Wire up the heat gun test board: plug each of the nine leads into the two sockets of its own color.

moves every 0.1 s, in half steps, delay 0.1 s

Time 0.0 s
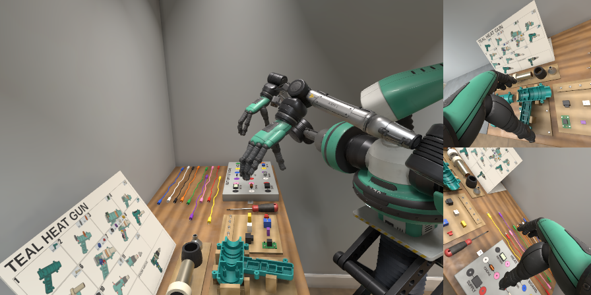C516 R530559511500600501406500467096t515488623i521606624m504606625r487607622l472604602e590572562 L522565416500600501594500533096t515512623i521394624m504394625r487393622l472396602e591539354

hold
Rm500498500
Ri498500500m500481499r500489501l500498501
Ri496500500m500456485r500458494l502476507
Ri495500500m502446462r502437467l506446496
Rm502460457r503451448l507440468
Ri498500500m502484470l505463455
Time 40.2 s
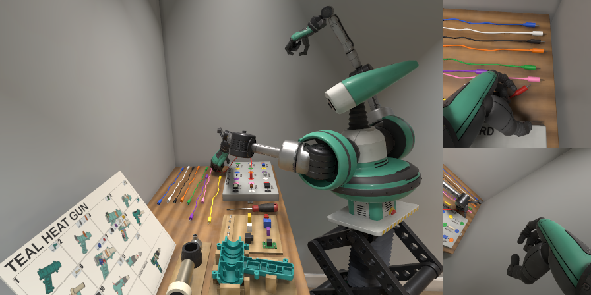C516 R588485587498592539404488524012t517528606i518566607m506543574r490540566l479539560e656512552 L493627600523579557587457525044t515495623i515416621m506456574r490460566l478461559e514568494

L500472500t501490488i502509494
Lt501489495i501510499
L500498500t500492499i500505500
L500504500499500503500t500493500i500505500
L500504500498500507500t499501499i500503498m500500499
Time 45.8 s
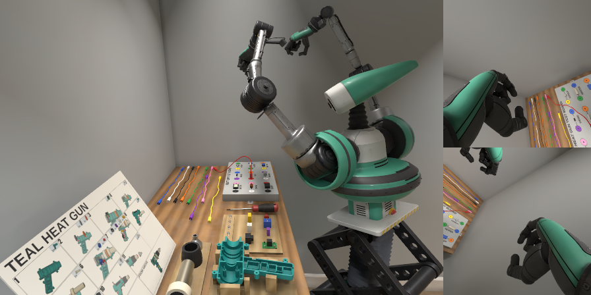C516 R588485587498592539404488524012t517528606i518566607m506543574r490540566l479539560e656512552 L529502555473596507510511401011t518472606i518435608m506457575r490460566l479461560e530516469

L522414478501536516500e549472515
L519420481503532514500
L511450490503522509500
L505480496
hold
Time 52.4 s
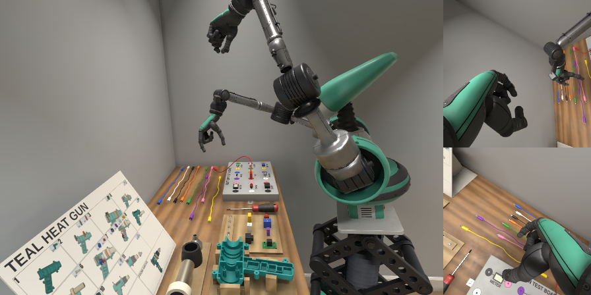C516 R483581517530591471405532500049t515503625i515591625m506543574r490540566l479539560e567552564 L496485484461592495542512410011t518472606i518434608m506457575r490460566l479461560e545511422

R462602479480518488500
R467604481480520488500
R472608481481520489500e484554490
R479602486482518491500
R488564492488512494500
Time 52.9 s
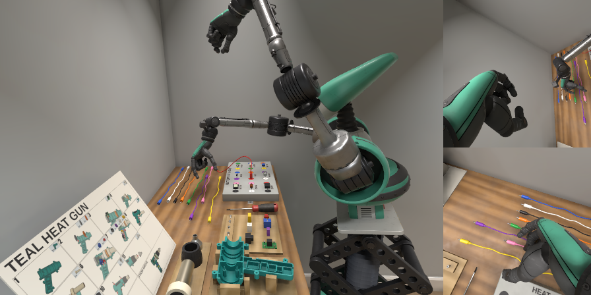C516 R475607511533580451410542509049t515503625i515591625m506543574r490540566l479539560e562567561 L496485484461592495542512410011t518472606i518434608m506457575r490460566l479461560e545511422

R496524498
hold
hold
hold
hold
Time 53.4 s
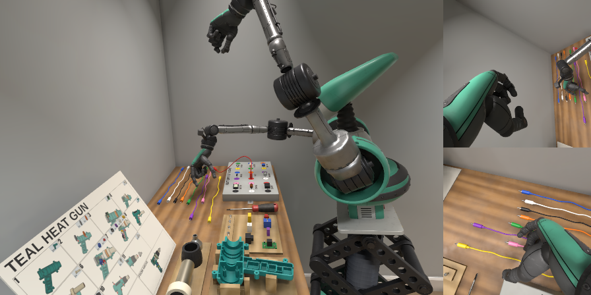C516 R475610511533579448410543510049t515503625i515591625m506543574r490540566l479539560e562569561 L496485484461592495542512410011t518472606i518434608m506457575r490460566l479461560e545511422

hold
R500498500
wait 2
R500498500
hold
R503514497500496500500
R508540494500492500500
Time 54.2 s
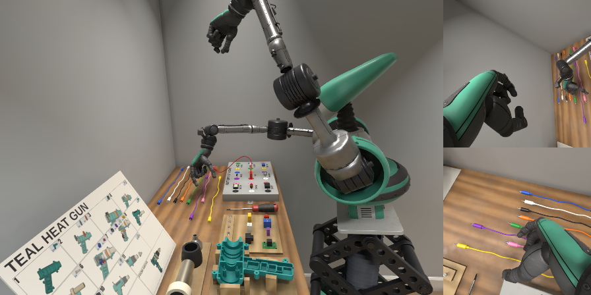C516 R475611511533579448410543509049t515503625i515591625m506543574r490540566l479539560e562569561 L496485484461592495542512410011t518472606i518435608m506457575r490460566l479461560e545511422

R511560491500488500500
R509564492500488500500
R506554495500492500500
R503542497
R507526499
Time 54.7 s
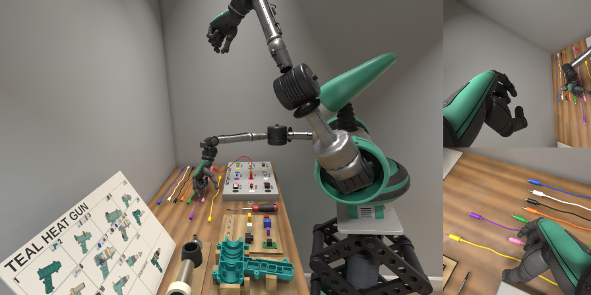C516 R477624509537579451410543502049t515503625i515591625m506543574r490540566l479539560e562576560 L496485484461592495542512410011t518472606i518435608m506457575r490460566l479461560e545511422

R516510500
R521502501e513492523
R524498498e514492524
R520498499
hold
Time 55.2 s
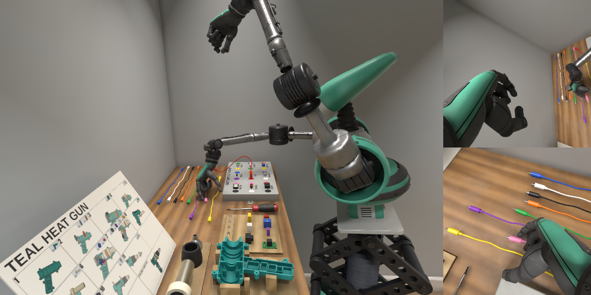C516 R481626509537579451410543502049t515503625i515591625m506543574r490540566l479539560e565576564 L496485484461592495542512410011t518472606i518434608m506457575r490460566l479461560e545511422

hold
hold
R502490499t500501499i500495494
R502480499t500505495i500490486
R500474500t500510487i501489484
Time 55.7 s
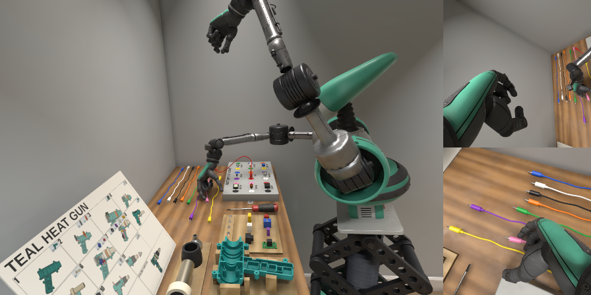C516 R482625509537579451410543502046t515504624i515586622m506543574r490540566l479539560e565576566 L496485484461592495542512410011t518472606i518435608m506457575r490460566l479461560e545511422

R500476500t501511484i502490489
Rt501509487i502490495
Rt501511494i501491499
R502504499500500503500t501509498i501495500
R502504499501500507500i501496500
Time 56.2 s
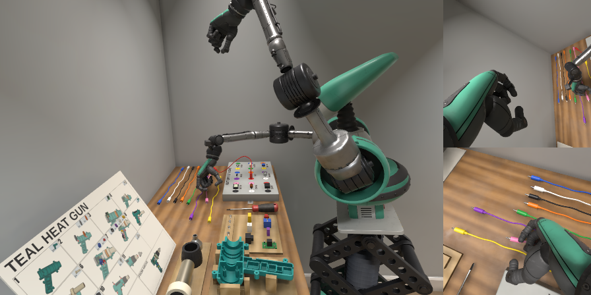C516 R482622509536579451410543502018t517523607i517569608m506543574r490540566l479539560e565575566 L496485484461592495542512410011t518472606i518434608m506457575r490460566l479461560e545511422

R502504499501500514500t500502500i500499500
R502504499502500522500t500502498i501493497m500500498r500501498l500501499
R503504497501500527500t500498499i500499500m500501500r500501500l500501500
R503504497501500530500t501502500
R502504496501500530500t501509498i501493498m500500499r500500499l500500499e529502533
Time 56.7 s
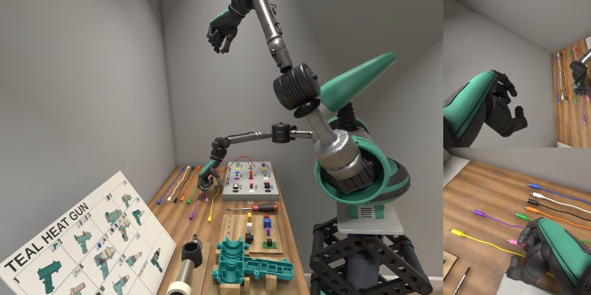C516 R481623509520585452403525502015t517525606i518566607m506544574r490541566l479540559e571576573 L496485484461592495542512410011t518472606i518435608m506457575r490460566l479461560e545511422

R502504496501500530500t500501501i500500501m500500501r500499500l500499500
R502502496499500531500t500502500i500498500m500499500
R502504496501500530500t500497501i499504501m500500501r500500501
R502502496499500518500
hold
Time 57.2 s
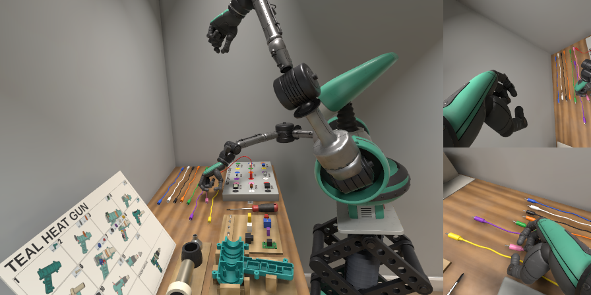C516 R481624507499588452400500502011t518528606i518565607m506543574r490540566l479539559e576578579 L496485484461592495542512410011t518472606i518434608m506457575r490460566l479461560e545511422

R500500500
hold
hold
R500498500
R487512500501496502500
R464538500501486502500
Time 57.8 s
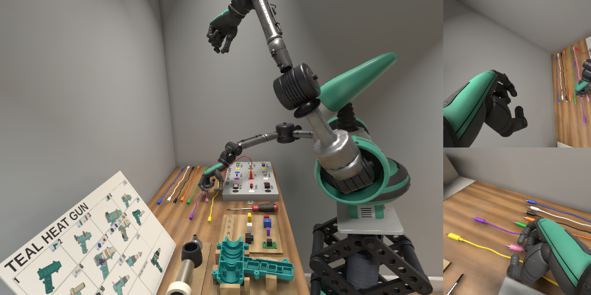C516 R481624507499588452400500502012t518528606i518566607m506543574r490540566l479539559e577578579 L496485484461592495542512410011t518472606i518434608m506457575r490460566l479461560e545511422

R457558501500484500500
R469558499500488500500
R487540500500494500500e489516483
R497518500
Ri500501501
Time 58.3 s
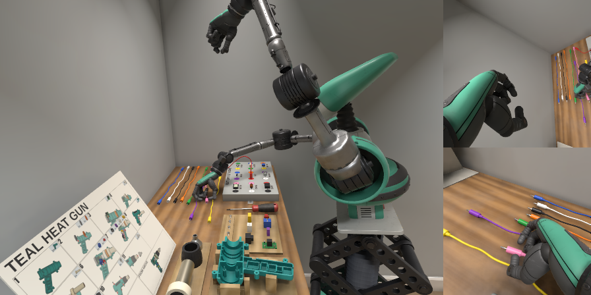C516 R474636507504588452400500492012t518527606i518565607m506543574r490540566l479539559e572585573 L495485484461592495542512410011t518472606i518434608m506457575r490460566l479461560e545511422

Rt499501500
hold
Rt499505501i500496501
Rt499505500
Ri500495500
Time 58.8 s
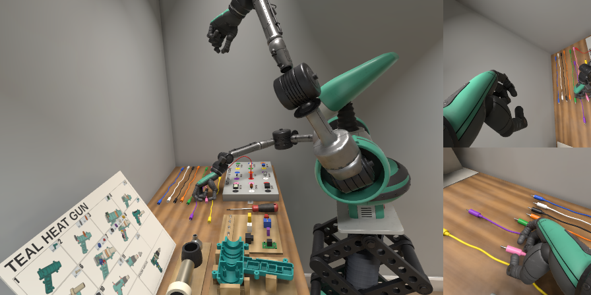C516 R474636507503588452400500492009t518529607i518564608m506543574r490540566l479539559e571584572 L496485484461592495542512410011t518472606i518434608m506457575r490460566l479461560e545511422

Ri500495500
Rt500502500i501495500
Rt500503500i501495500
Rt499503500i500495500
Rt499500500i500499500
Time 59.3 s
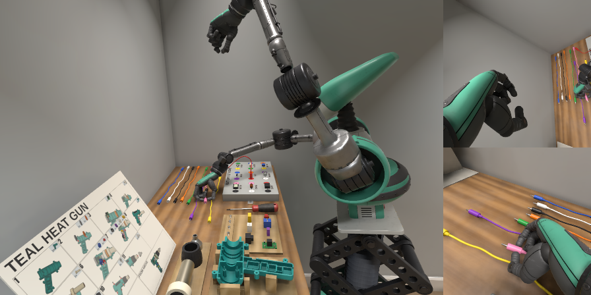C516 R474636507503588452400500492003t518533607i519558608m506543574r490540566l479539559e571584572 L496485484461592495542512410011t518472606i518435608m506457575r490460566l479461560e545511422

Rt499503498i500497498m500500499r500500499l500500499
Rt500506497i501494497m500500497r500500497l501500497
Rt500508497i501493497
Rm500500497r500500497l501501497
R503500500m500500497r500500497l501500497
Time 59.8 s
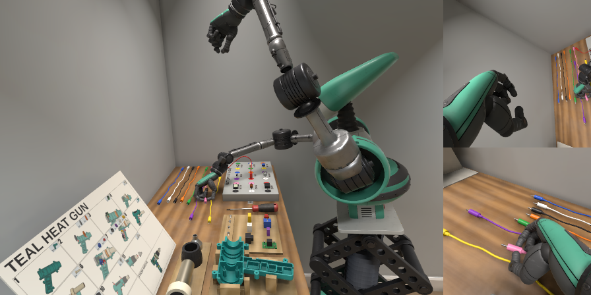C516 R474636507503588452400500492001t518534606i519556607m506543571r490540564l479539557e571584572 L496485484461592495542512410011t518472606i518434608m506457575r490460566l479461560e545511422

R503492500t500507497i501493497m500500497l500500498
R500482500m500500497r500500497l500500498
R500470500t500505498i501495498m500500497l500500498
R502460499t500503499i500496499m500500497r499501497l500501498
R502450499i501496498m500501498l500501499
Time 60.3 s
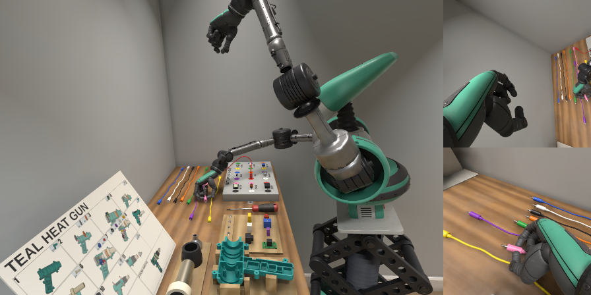C516 R474633507504588452400500492001t517534606i519556608m506544567r491540560l479539553e572583573 L496485484461592495542512410011t518472606i518435608m506457575r490460566l479461560e545511422

R500456500r499502499
R500476500
hold
hold
hold
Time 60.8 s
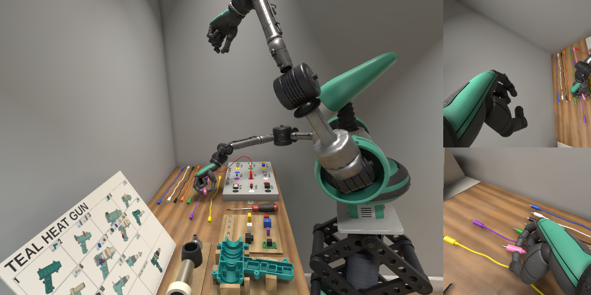C516 R474625507504588452400500492002t517534607i519556608m506545565r490542558l479540552e572580574 L496485484461592495542512410011t518472606i518435608m506457575r490460566l479461560e545511422

R508468465511500501500
R516436431522500502500
R527416419532500505500t501504498m500500501l500501501e476414470
R537420434538500506500t501505498l500501500
R548428461539500504500t501506497i501494497m500500499r500501499
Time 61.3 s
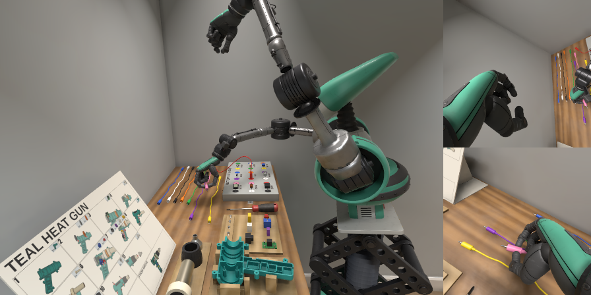C516 R479611495501596471400498492002t518534607i519556608m506544566r490542558l478541553e567566568 L496485483461592495542512410011t518472606i518435608m506457575r490460566l479461560e545511422

R554438485539500504500m500500498r500501498l500501499
R559450509539502504500t501507496i501493496
R563460524539500504500l500500499
R567470539539500504500t501507497m500501499
R568478550539500504500e533450515
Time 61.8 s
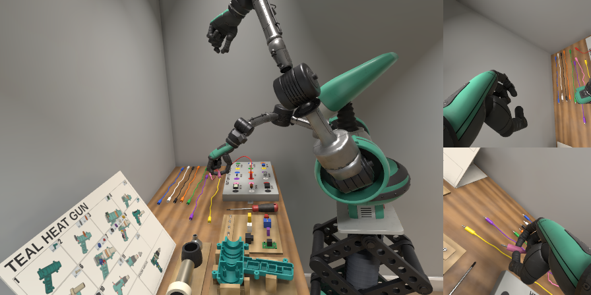C516 R493599499495600505400496492001t518534606i519556608m506545563r490543556l478542551e571551568 L496485484461592495542512410011t518472606i518435608m506457575r490460566l479461560e545511422

R569490560540502502500
R568498569540502502500
R569506573541502503500
R567514574541502503500e540478527
R564526574541502503500e535482521
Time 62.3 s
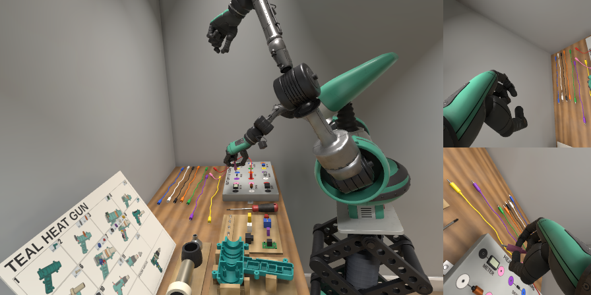C516 R510599517491592539400494492002t518534606i519556608m506545563r490543556l478542551e581542575 L496485484461592495542512410011t518472606i518435608m506457575r490460566l479461560e545511422

R559534571540502502500e528486516
R554544564540502502500
R548550556539504504500
R539556543537504504500
R530554527532502502500
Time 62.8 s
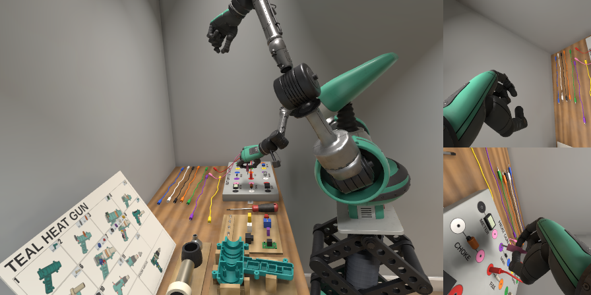C516 R523609534489573567401492492002t518534606i519556608m506545563r490543556l478542551e584542577 L496485484461592495542512410011t518472606i518434608m506457575r490460566l479461560e545511422

R517536512521502501500
Rt500505498i501495498
Rt500503499i501496499m500499500
Ri501496498m500499501r500500501l501500501
Rm500499502
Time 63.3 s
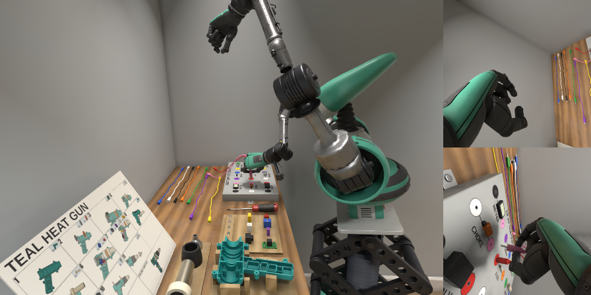C516 R526613536489566574401492493002t518534606i519557609m506545563r490543557l478542551e580543574 L496485484461592495542512410011t518472606i518435608m506457575r490460566l479461560e545511422

Rr500499502
R499500498
R499502498
hold
Rm500500501l500499501
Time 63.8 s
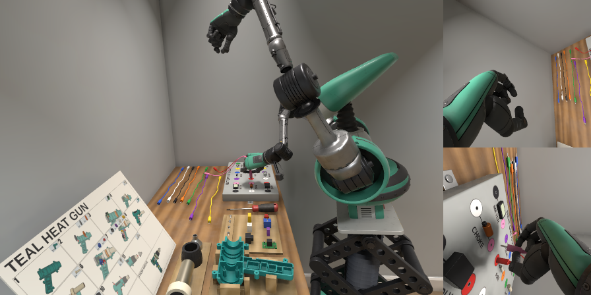C516 R525613535489566574401492493002t518534607i519556608m506544565r490542559l478541553e580543574 L496485484461592495542512410011t518472606i518434608m506457575r490460566l479461560e545511422

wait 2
R503512500
R504524502
R504526502e492506496
R501518502
R500510500
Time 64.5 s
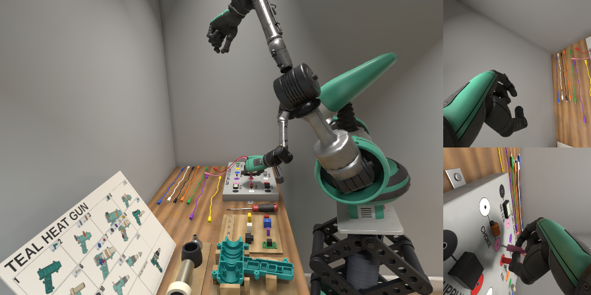C516 R526618536489566574401492492002t518534607i519556608m506544566r490542559l478541553e578544573 L496485484461592495542512410011t518472606i518435608m506457575r490460566l479461560e545511423

R500506500
R502504496
R501502492
R501500489
R501500489
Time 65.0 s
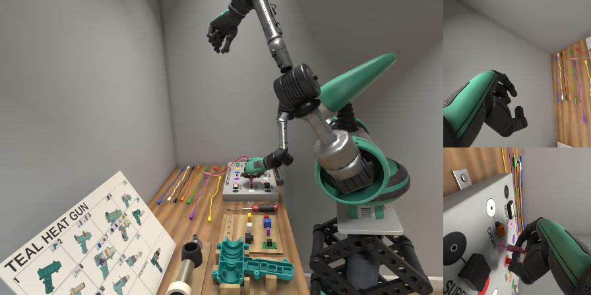C516 R526619535489566574401492493002t517534607i519556608m506544566r490542559l478540553e577545572 L496485484461592495542512410011t518472606i518434608m506457575r490460566l479461560e545511423

hold
R500502497
hold
hold
Rt501505498i501495497
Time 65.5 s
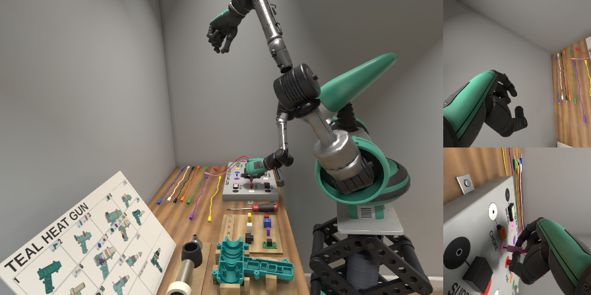C516 R526619534489566574401492493002t517534607i519556608m506544566r490542559l478541553e576545572 L496485484461592495542512410011t518472606i518434608m506457575r490460566l479461560e545511423

Ri501494497m500500499r500501499l501501499
Rt501508496i501492495
R502500499t502516491i503485490l501500500
Rt503524485i505478484
R500506497t503520488i504481487m500501498r500500498l500500499
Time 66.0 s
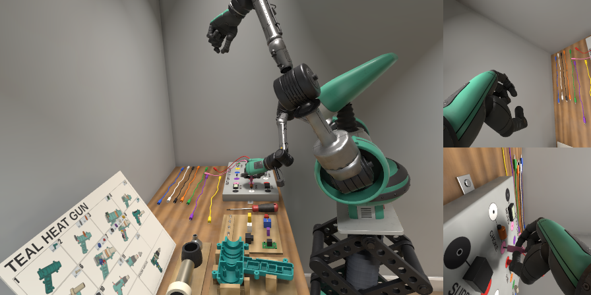C516 R526619533489566574401492493001t517535606i518556608m506544565r490543558l479541553e576545572 L496485484461592495542512410011t518472606i518435608m506457575r490460566l479461560e545511423

R502514499t502515492i503485491r500501498
R502520499t503517490i504483489
R502522499t503520488i504481486l500501499
R503522500t504522486i505478484
R503522500t505524484i506476481
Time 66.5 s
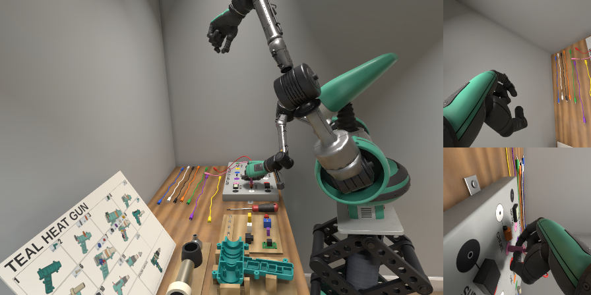C516 R526622533489566574401491493001t516535606i518557609m506545563r490544556l478542551e575547571 L496485484461592495542512410011t518472606i518435608m506457575r490460566l479461560e545511423

Rt506526482i507474479
Rt507527481i507473477
hold
hold
R500510500t506524484i506475480m500500501r500499500l500499501
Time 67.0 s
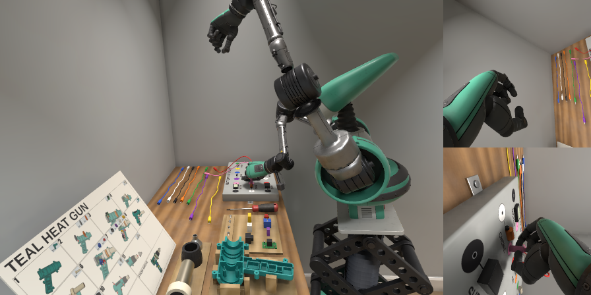C516 R526623533489566574401491493000t514536605i518557609m506545563r490544556l478542551e574548571 L496485484461592495542512410011t518472606i518435608m506457575r490460566l479461560e545511423

R499506498t505512494i503487490m500499505r500498503l501498502
R499502498t503498501i500502497m500500506r500497507l500499505
R499500498t503492502i499509499m500499505r500498508l500498505
R501492494t503490502i499510500m500500503r500499507
R500482490m500500502r500500506l500500502
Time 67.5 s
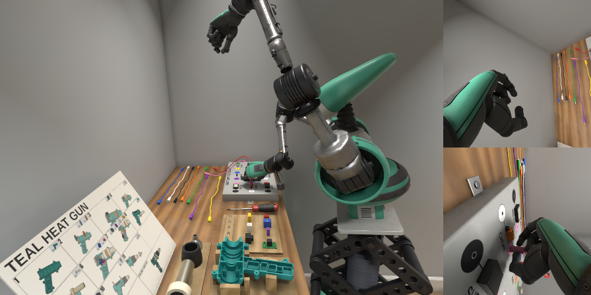C516 R526622532489567574401492492010t517529607i518565608m506544569r490540564l478539556e574548571 L496485484461592495542512410011t518472606i518434608m506457575r490460566l479461560e546511423

R500458487500500500500t500498500i500502500m500499505l501500502e508474494
R502434486i500499500m500499504r500500501e517462496
R503408488r500500499l500500502e529458505
R504404489t500501499l500500501e533458507
R501432494r500500499l500500501
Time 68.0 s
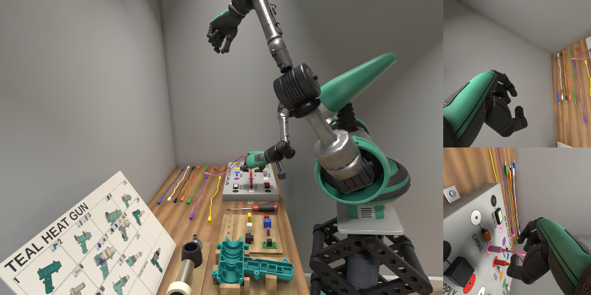C516 R526605529489567574401492492013t518527607i518566608m506543574r490540567l478539559e580539571 L496485484461592495542512410011t518472606i518435608m506457575r490460566l479461560e545511422

hold
R500498500
hold
R500498500
L498506501e482518512
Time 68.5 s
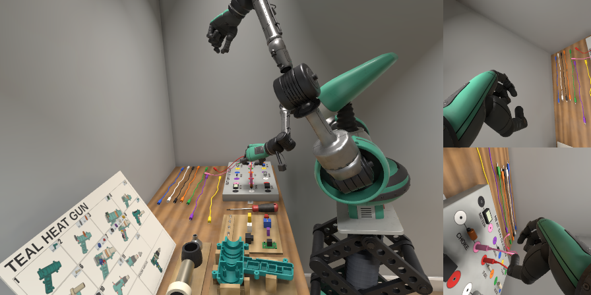C516 R526601529489567574401492493012t518528606i518566608m506543574r490540567l478539559e581537571 L496485484461592495542512410011t518472606i518435608m506457575r490460566l479461560e545511422

Re502512506 L498518501e465538523
R500500500e502522509 L494530502e459554533
Re503524510 L494532502e466554535
Re502524509 L497530500e472550535
R500498500500500500500e501522507 L506524498e479542532
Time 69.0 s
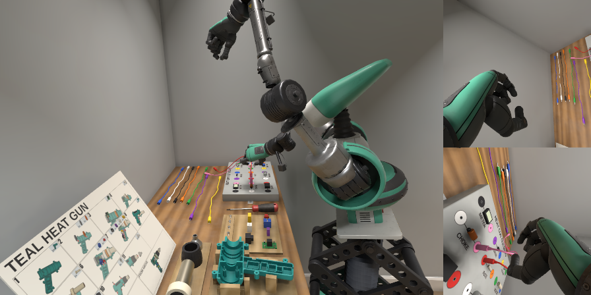C516 R526601529489567574401492492012t518528606i518566608m506543574r490540567l478539559e581541573 L495491484462592495542512410011t518472606i518435608m506457575r490460566l479461560e538520428

R502500499e499516506 L509514495e488530530
L508502497e494516525
Le498504514
hold
hold
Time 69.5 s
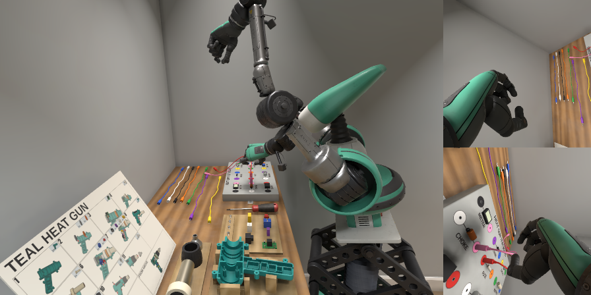C516 R526601529489567574401492492012t518528606i518566608m506543574r490540567l478539559e581544574 L496493484462592495542512410011t518472606i518434608m506457575r490460566l479461560e535527434

L500500500
R498500501497502500500
R493496508492514499500e507484492
R486490514483528498500e507480489
R479488519479534499500
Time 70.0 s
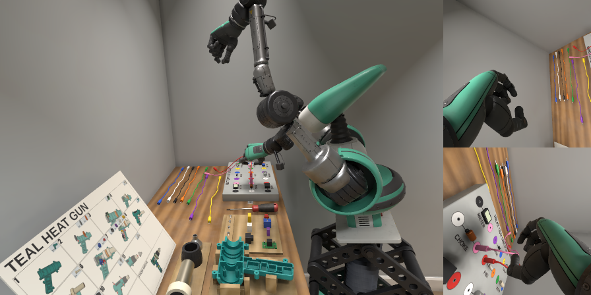C516 R525601531497571571400493503012t518528606i518566608m506543574r490540567l478539559e582542572 L496493484462592495542512410011t518472606i518434608m506457575r490460566l479461560e535527434

R476490522478534502500
R474492526480534503500e506490498
R473492527480534503500e504488492
R471490528479534506500e500498497
R470494529479534506500e497510505 L502500499
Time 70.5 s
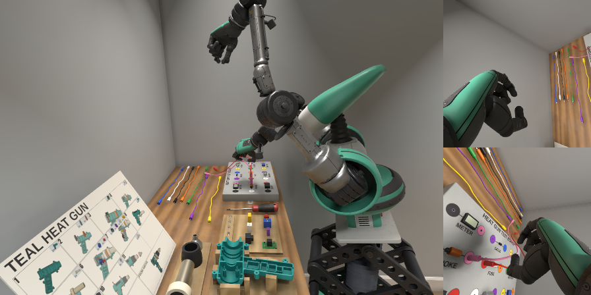C516 R519599536514583554406494534012t518528606i518566608m506543574r490540567l478539559e582541572 L496493484462592495542512410011t518472606i518434608m506457575r490460566l479461560e535527434

R468496533481534508500
R466496535482534509500
R466496535482534509500
R465498533483534511500
R463500534484534512500
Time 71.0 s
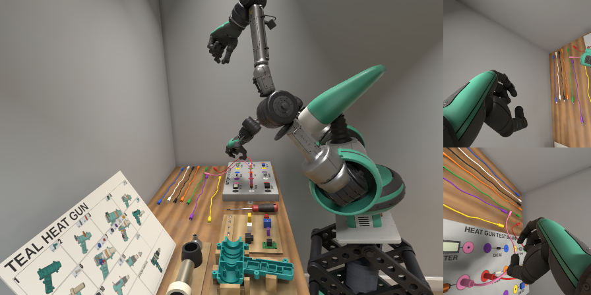C516 R510598544521592533421495562012t518528606i518566608m506543574r490540567l478539559e581545574 L496493484462592495542512410011t518472606i518434608m506457575r490460566l479461560e535527434

R462502536486534514500
R463502537484534515500
R463502537485534517500e490508497
R463504537488534517500
R462504536488534517500
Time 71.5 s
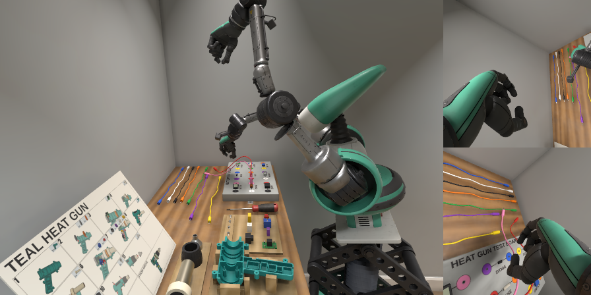C516 R501599552517597516442496581012t518528606i518566608m506543574r490540567l478539559e579548574 L496493484462592495542512410011t518472606i518434608m506457575r490460566l479461560e535527434

R462508538491534517500
R462508538491534517500
R463510537492534519500
R463512534493534521500
R463514534493534521500
